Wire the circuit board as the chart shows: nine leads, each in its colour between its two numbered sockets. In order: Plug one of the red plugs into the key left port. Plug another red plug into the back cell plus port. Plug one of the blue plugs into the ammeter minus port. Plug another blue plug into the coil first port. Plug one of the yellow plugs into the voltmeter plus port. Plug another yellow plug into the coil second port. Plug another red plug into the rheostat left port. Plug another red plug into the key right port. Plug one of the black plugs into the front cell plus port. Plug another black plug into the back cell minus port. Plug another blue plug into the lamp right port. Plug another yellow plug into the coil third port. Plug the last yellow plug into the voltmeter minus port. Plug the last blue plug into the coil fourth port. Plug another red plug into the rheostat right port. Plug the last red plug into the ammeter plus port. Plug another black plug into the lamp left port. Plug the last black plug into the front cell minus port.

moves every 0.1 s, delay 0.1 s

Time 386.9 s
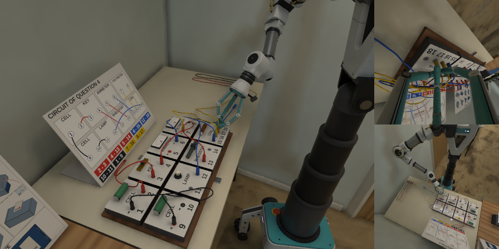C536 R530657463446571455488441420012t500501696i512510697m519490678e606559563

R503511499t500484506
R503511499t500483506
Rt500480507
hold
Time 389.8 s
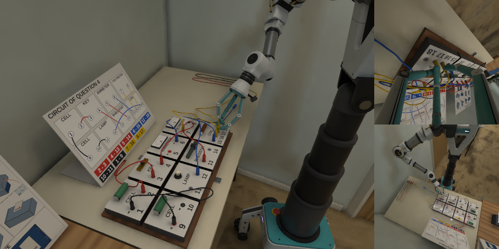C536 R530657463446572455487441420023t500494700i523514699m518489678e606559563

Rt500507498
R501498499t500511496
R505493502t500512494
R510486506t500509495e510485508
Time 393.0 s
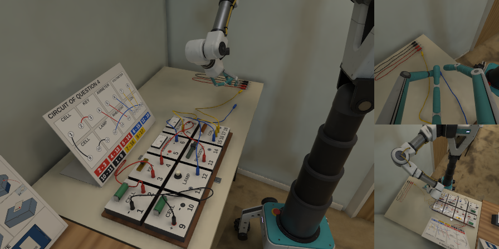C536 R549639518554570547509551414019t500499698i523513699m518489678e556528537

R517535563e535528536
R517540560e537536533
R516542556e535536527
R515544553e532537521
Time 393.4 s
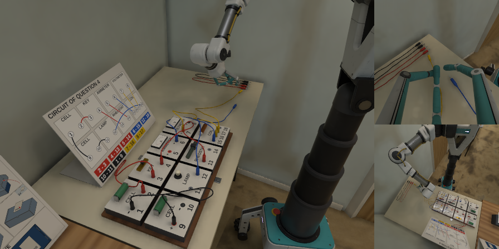C536 R554651538554570547509551414019t500499698i523513699m518489678e567538548

R515542548
R513539541e521527510
R511534531e518527506
R509529521
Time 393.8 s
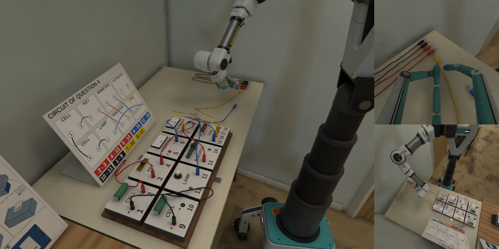C536 R558664552554570547509551414019t500499698i523513699m518489678e575547551

R507520512
R504510505
hold
hold
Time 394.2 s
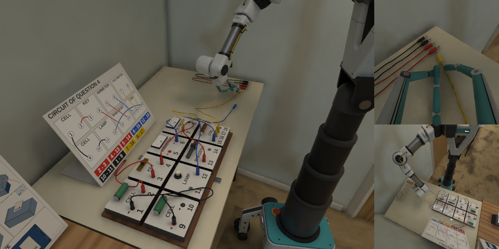C536 R560669556553570548509551415019t500499698i523513699m518489678e577551551

hold
R508501503
R515504508501500501500
R522508512
R523510514501501502500
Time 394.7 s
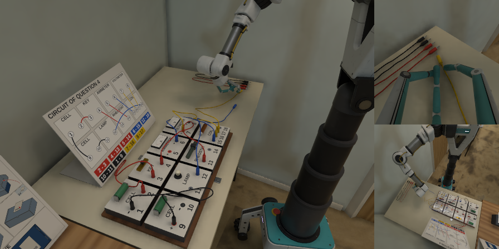C536 R562670557553570548509552415019t500499698i523513699m518489678e579551553

R519511512501501501500
R512509509
R507506505
hold
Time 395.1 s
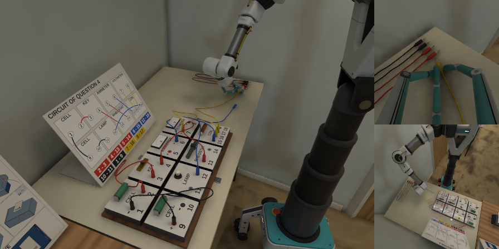C536 R567674561553570548508552415019t500499698i523513699m518489678e582553554

hold
Rt500499499
hold
Rt500498499
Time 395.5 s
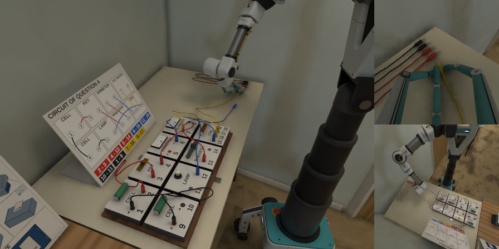C536 R568674561553570548508553415020t500499697i523513699m518489678e582553554

Rt500500501i488493498
Ri485491495
R501499499t500502502i484492495
Rt500503501i484493494
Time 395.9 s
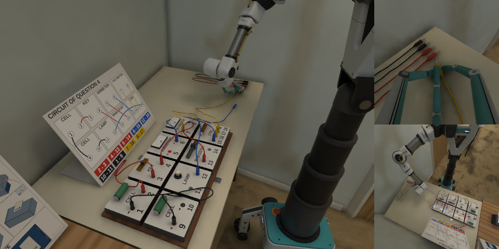C536 R568674561553570548508553415016t500496698i516509698m518489678e582553554

Rt500506500i484493494
Rt500509497
Rt500511495
Rt500510495
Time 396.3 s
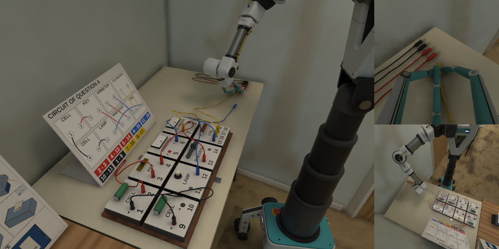C536 R568674561553570548508553415015t500496700i514510697m518489678e582553554

Rt500509495
Rt500509495
Rt500510495
hold
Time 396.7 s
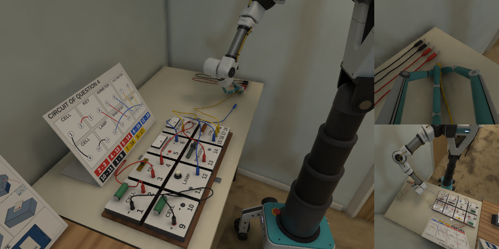C536 R568674561553570548508553415015t500497698i514510697m518489678e582553554

hold
R500490497
R497479494
R490466485
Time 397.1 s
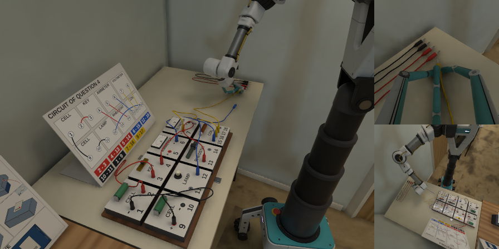C536 R568673561553570548508552415014t500498697i514512697m518489678e582552555

R483457475
R474452465
R469450459e480480492
R466450455500500501500
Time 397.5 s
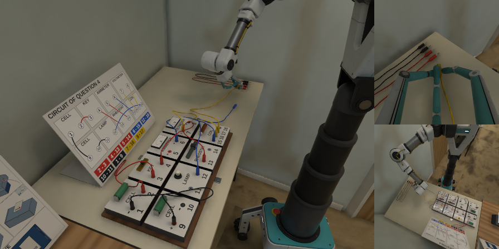C536 R562661554552570548508552415014t500499697i514512697m518489678e580546555

R465451454499501504500
R467455455496503510500
R469460457493505516500
R473466461491506520500
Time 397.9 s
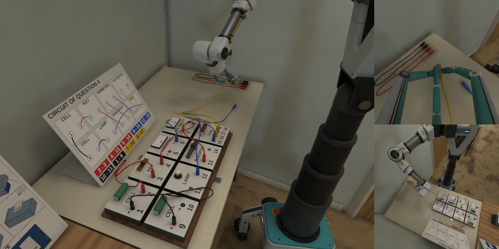C536 R550646540548575546503551414014t500499697i514512697m518489678e576539554

R475471464490506522500
R477476466490506523500
R477480467490506523500e519488514
R478484467490506523500
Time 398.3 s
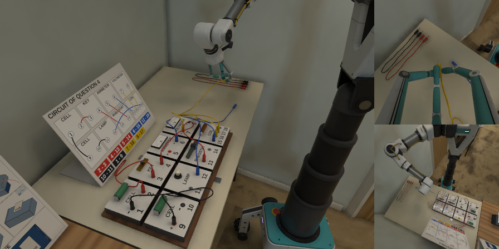C536 R540639528531588535486540410014t500499697i514512697m518489678e581535558

R479486468489506523500
R480489468489505523500
R480491469489505524500
R481493469490505524500
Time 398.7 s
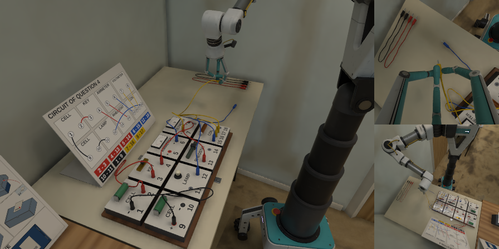C536 R532635517509597523472525407014t500499697i514512697m518489678e587534562

R481495469490506524500
R481496469489506523500
R480498469489506523500
R480500469489505523500
